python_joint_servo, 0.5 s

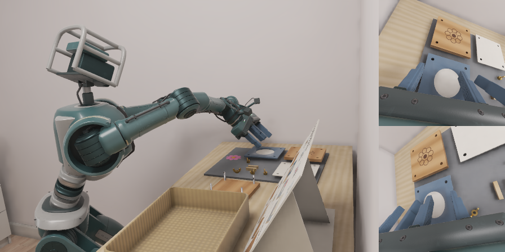R joints 109 -10 -123 54 -96 63 114, 664 33 88, 65 -16 -74, -57 -74 -35, 36. L joints 90 25 -90 52 -69 44 -17, 726 114 85, 53 -55 -65, -62 -77 15, 70. Torso joints 246. Base. Camera 165 -1274 493, 16 96 -22, 98 -18 -9
right.servo_j([1.905, -0.175, -2.147, 0.943, -1.675, 1.100, 1.997])
right.gripper.move(0.036)
left.servo_j([1.566, 0.441, -1.564, 0.900, -1.197, 0.776, -0.305])
left.gripper.move(0.070)
torso.move(0.246)
base.move(0.000, 0.000, 0.000)

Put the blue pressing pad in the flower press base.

right.servo_j([1.829, -0.168, -2.128, 0.946, -1.787, 1.089, 2.061])
left.servo_j([1.512, 0.435, -1.553, 0.882, -1.194, 0.730, -0.353])
